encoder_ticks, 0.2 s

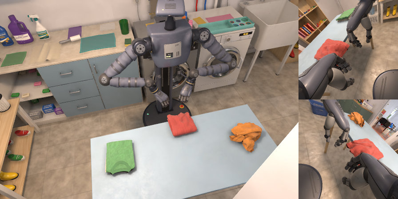R joints 20 60 -74 140 14 -53 48, 269 -106 29, -10 11 -99, 77 64 -1, 22, tips 15 28 124, 21 65 125, 4 66 126, -13 66 122, -28 68 109. L joints 27 44 -81 137 11 -65 51, 270 34 30, -10 -10 -99, -76 65 1, 22, tips 15 -28 125, 21 -65 126, 4 -65 125, -12 -66 122, -28 -68 109. Torso joints 730. Base. Camera 1254 -384 1237, -65 11 -75, 23 97 -6
2275,2734,1210,3643,2206,1449,2595,22,15,28,124,21,65,125,4,66,126,-13,66,122,-28,68,109,2350,2553,1131,3608,2173,1309,2633,22,15,-28,125,21,-65,126,4,-65,125,-12,-66,122,-28,-68,109,730,0,0,2048

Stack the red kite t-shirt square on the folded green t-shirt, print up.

2203,2755,1231,3639,2073,1515,2652,29,15,24,124,21,70,125,4,70,126,-13,71,122,-28,72,109,2296,2579,1136,3608,2057,1370,2664,29,15,-24,125,21,-69,126,4,-70,125,-12,-70,122,-28,-72,109,730,0,0,2048
